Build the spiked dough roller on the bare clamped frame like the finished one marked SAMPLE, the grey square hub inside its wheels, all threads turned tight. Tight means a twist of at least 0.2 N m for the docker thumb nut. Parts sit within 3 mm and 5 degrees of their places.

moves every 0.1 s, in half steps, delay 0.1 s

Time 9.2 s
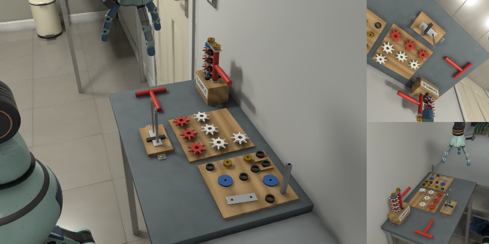C538 R472596462500600499455500589142t500418647i571541647m429541647e396527423

hold
B499502499
B496506497
B493511495
B490517492
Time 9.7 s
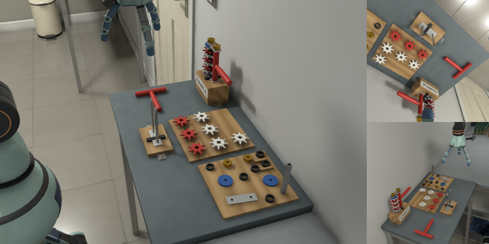C538 R471596463499600499456500590142t500418647i571541647m429541647e395527423

B487522489
B484526487
B481530486
B479533484
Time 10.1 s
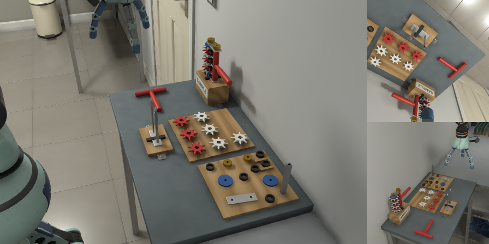C538 R463596467499600499459500591142t500418647i571541647m429541647e386527429

B478535483
B478537483
B478537483
B479536483
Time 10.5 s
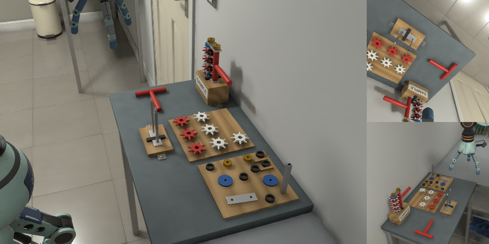C538 R449596473500600500463500593142t500418647i571541647m429541647e371527439

B480534483
B481531484
B483528487
B485524489
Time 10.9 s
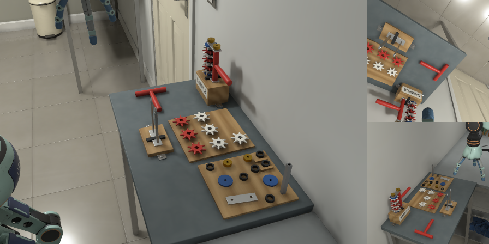C538 R437596480500600499468500595142t500418647i571541647m429541647e358527449

B488519491
B491514493
B495509495
hold
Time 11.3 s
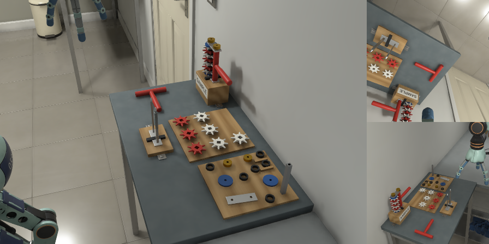C538 R431596483500600499470500596142t500418647i571541647m429541647e350527456

hold
hold
hold
hold
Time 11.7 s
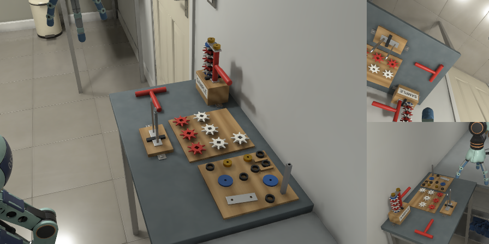C538 R431596483499600500471500596142t500418647i571541647m429541647e349527457

hold
hold
R502502501500504500500t500501500i499500500m501500500
R511516516500524500500t500512500i490494500m510494500
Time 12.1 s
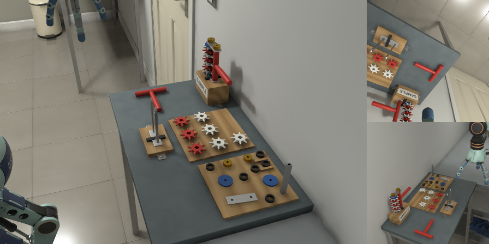C538 R431596483500600499471500596142t500418647i571541647m429541647e349527457

R520534532500544500500
R528544541500558500500t500510499i491495499m509495499
R532548543500566500500t500507499i491495499m509495499
R532548543500568500500t500506500i490495500m510495500
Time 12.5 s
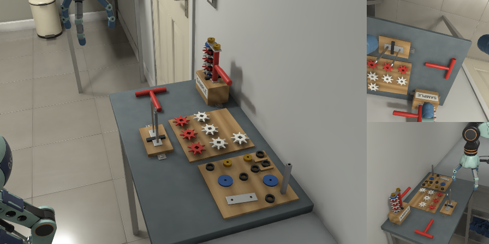C538 R436603490499600499506501600121t500432647i559534647m441534647e355527459

R531548545503568499500t500505500i490494500m510494500
R531548545503568499500t500506500i489494500m511494500
R531548545501568498500t500507500i490494500m510494500
R531548545501568498500t500508500i490494500m510494500
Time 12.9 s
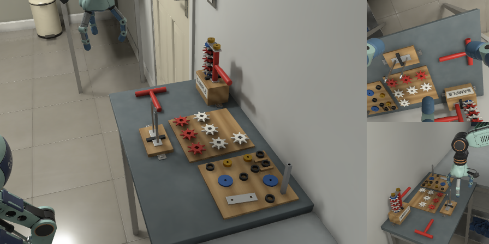C538 R443614500499600499554501584096t500439646i546527647m454527647e366530464

R531548545500568500500t500509500i490494500m510494500
R531548545502568501500t500509500i490494500m510494500
R532550546503568499500t500509500i490494500m510494500
R531550545501568498500t500512500i491495500m509495500
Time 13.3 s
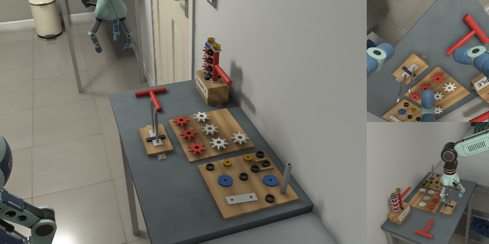C538 R450624510499600500589501546070t500451646i534520647m466520647e377534470

R531548545501568498500t500512500i496497500m504497500
R531548545501568498500t500512500i497498500m503498500
R531548545501570498500t500502500i495497499m505497499
R531548545500568500500t500509497i485492495m515492495
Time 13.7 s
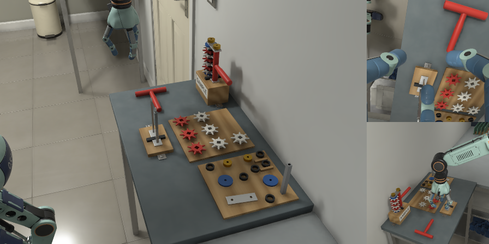C538 R457635520499600500600501497050t500465647i528516647m472516647e387540478

R531550545502568501500t500504499i496498499m504498499
R529550544501568498500t500511497i491495496m509495496
R530552542501568498500t500499502i508504503m492504503
R528554539501568498500
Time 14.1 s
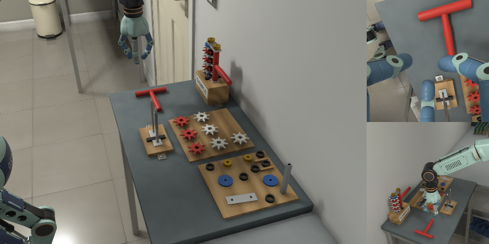C538 R464646529499600499585500448030t500473644i518510643m482510643e396549485

R524558536501568498500t500496502i508505503m492505503
R520562532501568498500
R516566524501566498500
R513570517501550498500
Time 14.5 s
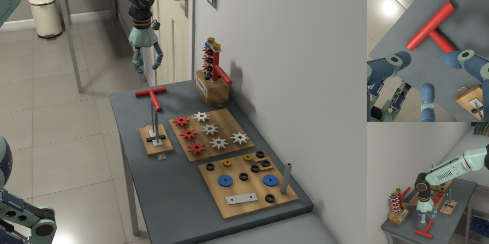C538 R469659537500600500549500413045t500469647i526515647m474515647e403558492

R509570513500532500500
R505564508500516500500
R502554501
R500532500
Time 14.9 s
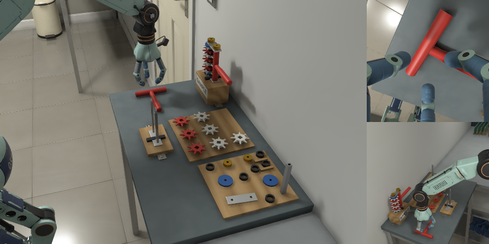C538 R470673539499600499529500404046t500469647i526515647m474515647e408567497

hold
R500500500501500498500
hold
hold
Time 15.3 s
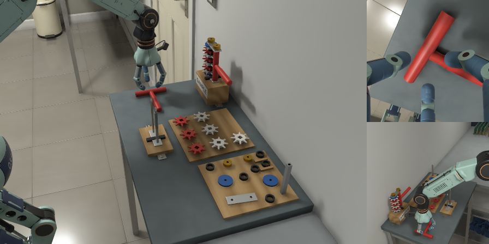C538 R470676539500600500529500404046t500469647i526515647m474515647e409569497

R506512499
R508524498
R506534499
R503538499
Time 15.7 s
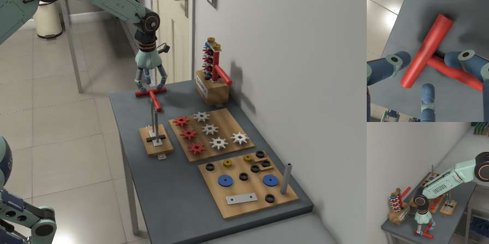C538 R472680539500600500529500404046t500469647i526515647m474515647e410570498

R502534501
R500526500
hold
R500504500
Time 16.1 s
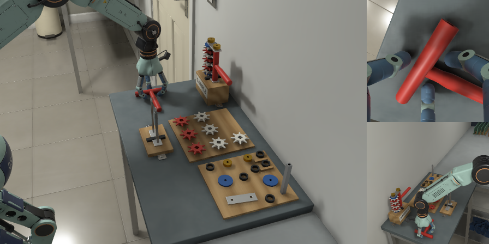C538 R472686539500600500529500404046t500469647i526515647m474515646e412574499

Rt500505500i496497500m504497500
hold
Rt500505500i495497500
Rt500505500i495497500m504498500
Rt500505500i495497500m504498500
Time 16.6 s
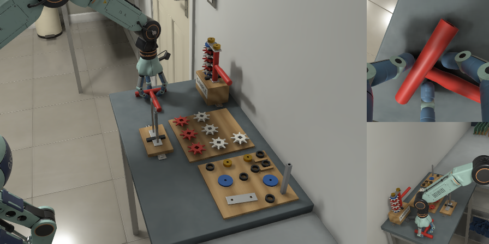C538 R472686539500600500529500404037t500474647i523513647m477513646e412574499

Rt500505500i495497500m504498500
Rt500501500i495497500m504498500
Ri500500499m504498500
Rm504497500
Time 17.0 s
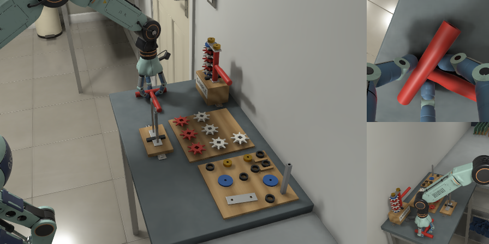C538 R472686539500600500529500404029t500478647i519511647m481512647e412574499

Ri501500500m504497500
Rm504497500
R500504500m505497499
Rm505496500
hold
Rm505496500
Rt500510496i490494495m510494494
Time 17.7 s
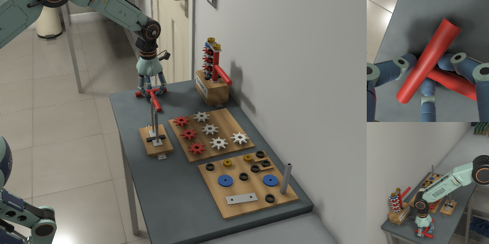C538 R472686538500600500529500404026t500476647i519511647m486509648e412574499

Rt500518492i480489489m519488487
Rt500524488i475485484m525484481
Ri477486485m523484483
Rt500522489
Rm522484483
Ri478486486
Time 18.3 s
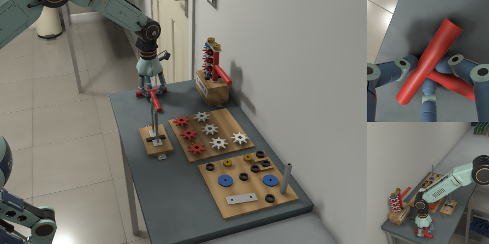C538 R472686539500600500529500404020t500479646i515509645m489508646e412574499

hold
R500498500
R500478500
R501452498
R501426494501500498500
R500414488503500495500i479485486m521483483
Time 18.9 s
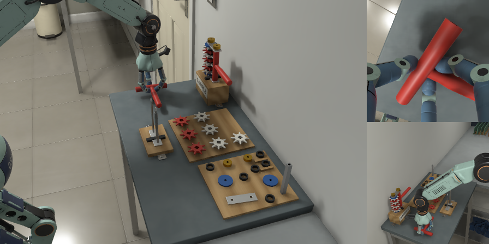C538 R472679538500600500529500404020t500479646i515509645m489508646e411572498

R501418479512496481500
R500436469517494468500
R499446460519496462500
R502452452519496462500
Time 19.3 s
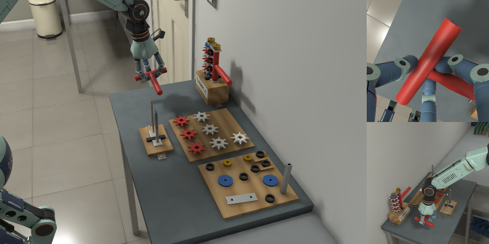C538 R472663534517598510532504405020t500479646i515509645m489508646e402556490

R503460446518496464500
R504466444516498463500
R504470444514500462500
R503470443514500462500m521482483
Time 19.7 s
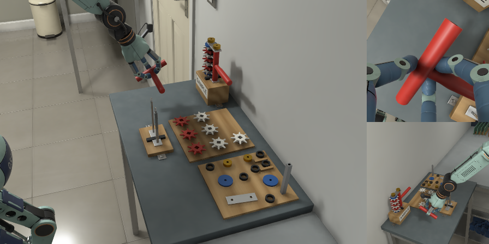C538 R474655522544587523536506407019t500479646i515509645m489508646e391543479

R504470441514500462500
R508470439514502462500
R509470437513502461500
R507470440512502462500
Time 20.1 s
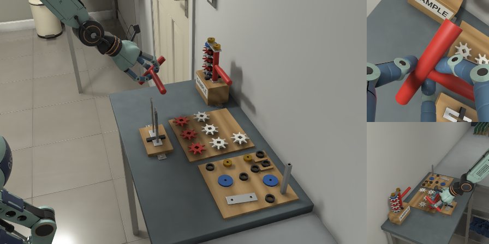C538 R475648510566568531537506407019t500478646i515509645m488508646e384537471

R507470440512504462500
R506472442512504462500i480484486m520482483
R506472442511504464500
R507474443509506463500
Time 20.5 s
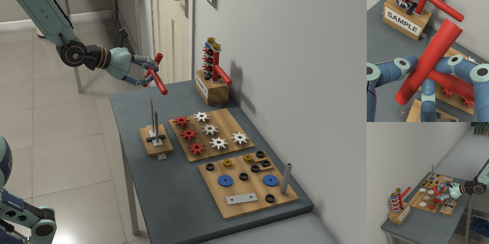C538 R477641497582545534537504407019t500478646i515509645m488507646e384537467

R508476441510506461500
R507478440510508461500
R508484439509508463500
R509490437508508465500
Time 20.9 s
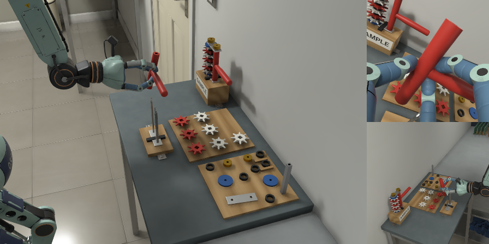C538 R478635484593518532533501406019t500478646i515509645m488507645e391540464

R511498429506508471500i481484487m520482484
R510506424506506480500
R508510430
R508512446500500496500
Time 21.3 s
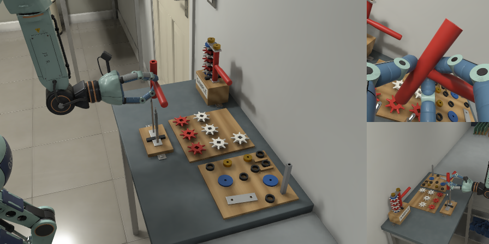C538 R480634469596500529529499404019t500478646i515508645m488507645e403548457

R505508470
hold
hold
hold
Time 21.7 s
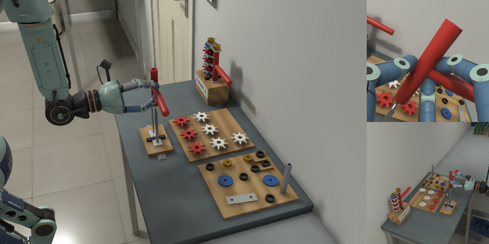C538 R481636463596499529529499404019t500478646i515508645m488507645e406551452

Ri482484487
R499502502498498496500
R497504505495496492500
R498508503
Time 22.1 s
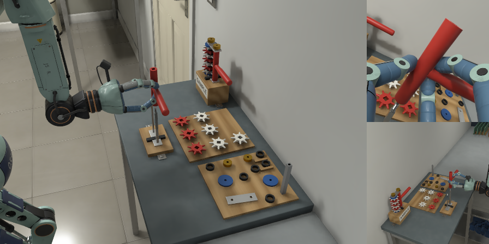C538 R480636464595498530530497405019t500478646i515508645m488507645e407551452

R499510502
R500512500498500499500
R500512500t500523488i483484488m519482485
R500512500
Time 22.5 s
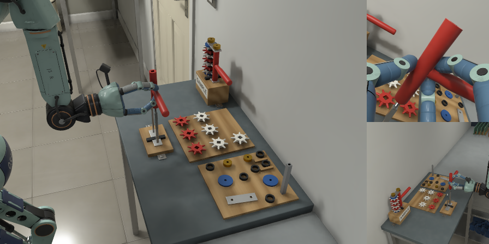C538 R480638464595497531530495405019t500478646i515508645m488507645e410554451

R500512500
R500512500
R500512500
R500510500
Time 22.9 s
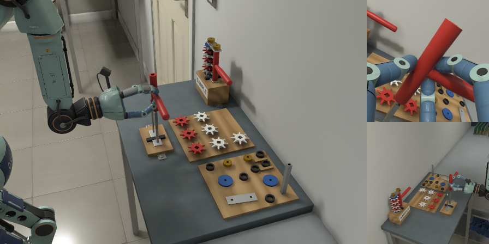C538 R480641464595496531530495405019t500478646i515508645m488507645e412557451

R500510500
R500512500
R500512500
R500510500
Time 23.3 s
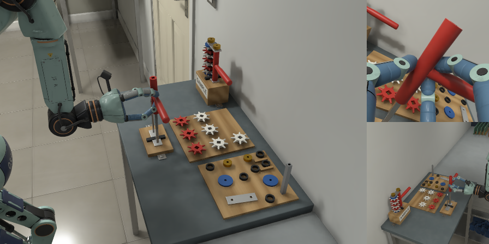C538 R480643464595496531530495405019t500478646i515508645m488507645e414559451

R500506500
Ri484484489m518482485
hold
hold
R500524500
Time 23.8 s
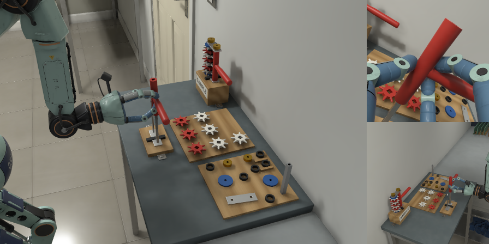C538 R480644464595496531530495405019t500478646i515508645m488507645e415560451

R498548499
R500564500
R500570500
R498574499
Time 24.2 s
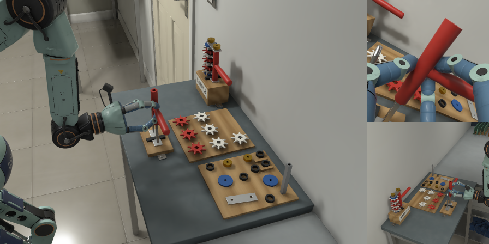C538 R480655464595496531531495405019t500478646i515508645m488507645e421569450

R498574499
R498564499
R498546499
R498524499
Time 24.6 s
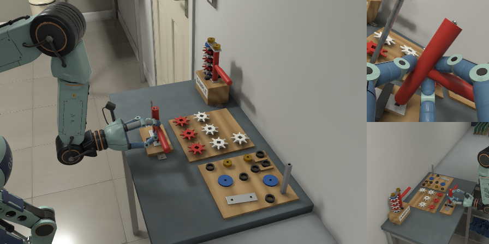C538 R480669464595496531531495405020t500478646i515508645m488507645e430585449

Ri485484489m517482486
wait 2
Rt500513495i492492496m510491494
Rt500501500i499500500m501500500
Rt500498500i502501500m498501500
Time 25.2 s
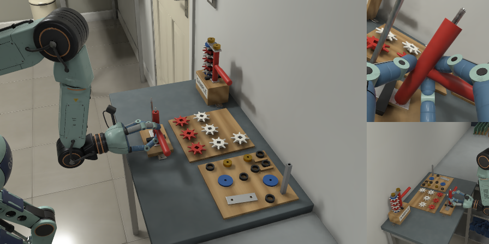C538 R480671464595496531530495405021t500477647i515509646m488507646e431588449

Rt500496499i503502499m497502499
Rt500494500i507503500m490505500
Rt500494500i508504501m488506500
Rt500499500i506503501m492505501
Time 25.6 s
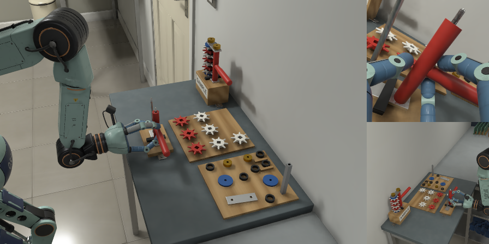C538 R480671464595496531531495405033t500471647i520511646m481511646e431588449

Rm497502501
Rt500502500
hold
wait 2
R488494497
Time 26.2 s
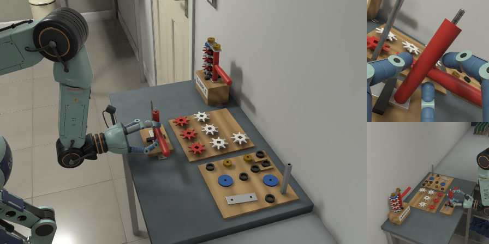C538 R480671464595496531531495405040t500472647i524514646m476514647e431588449

R468486492
R454464490
R454432495
R466426502489500503500
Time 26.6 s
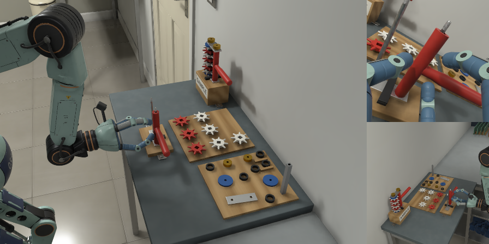C538 R473666462595497531530495405040t500472647i524514646m476514647e430584447

R483446504470500507500
R504464505457500508500
R516472508453500508500
R520474510451498510500
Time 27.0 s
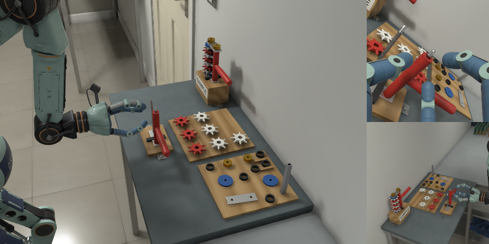C538 R470655463595509530531474408040t500472647i524514646m476514647e419565449

R519476512451496510500
R513474513451494510500
R507474516453492511500
R500472519452490513500
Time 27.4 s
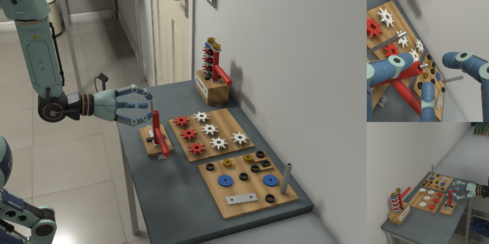C538 R474650466593525527537446424040t500472647i524514646m476514647e405550454

R494472520452490513500
R486474522454488514500
R479474522454486516500
R470476521456484517500
